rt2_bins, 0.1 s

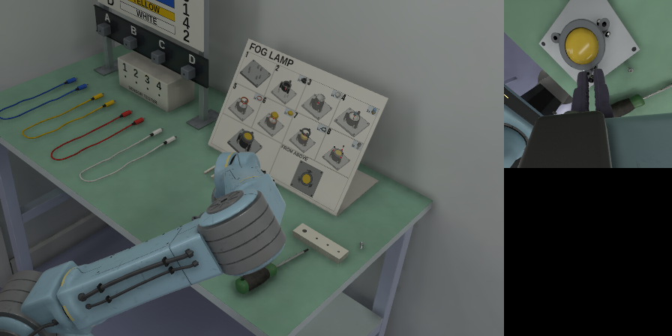R 511 2 894, 17 37 -91, 86 -51 -5, 8. Base. Camera -241 -696 1807, 62 51 -60, 66 -75 5

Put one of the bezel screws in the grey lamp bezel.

0 127 129 126 128 128 128 255 128 128 128
